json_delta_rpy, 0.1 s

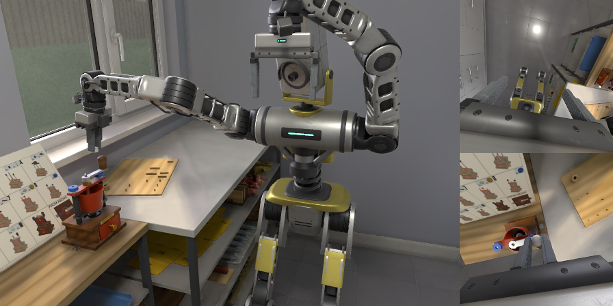R 288 -620 272, 0 -17 -98, -100 0 0, 19. L 403 13 485, 0 0 -100, 0 -100 0, 110. Base. Camera 1157 190 624, -88 -35 -33, -36 93 -3

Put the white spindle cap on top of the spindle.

{"right": {"position": {"x": 18.5, "y": 11.0, "z": 0.2}, "grip": 0.00}}
